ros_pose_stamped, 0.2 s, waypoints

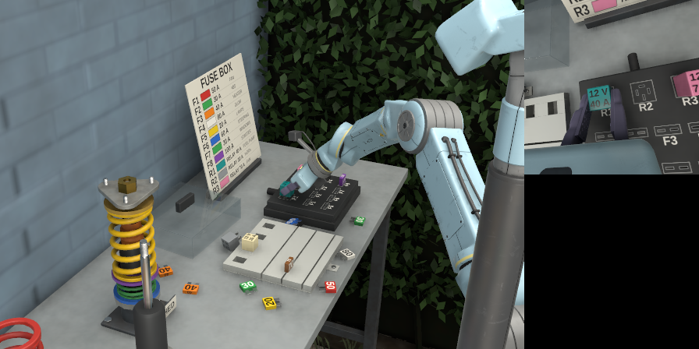R 793 5 66, 53 48 -70, 67 -74 0, 26. Base. Camera -517 670 819, 82 -37 -44, -40 -91 1
pose: {position: {x: 0.7927, y: 0.0047, z: 0.0662}, orientation: {x: -0.860, y: -0.331, z: -0.361, w: 0.140}}
gripper: {position: 0.0264}
base: {forward: 0.0000, left: 0.0000, turn_left: 0.000}

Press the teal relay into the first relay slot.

pose: {position: {x: 0.7928, y: 0.0057, z: 0.0543}, orientation: {x: -0.862, y: -0.333, z: -0.357, w: 0.138}}
gripper: {position: 0.0000}
base: {forward: -0.0001, left: 0.0001, turn_left: 0.000}
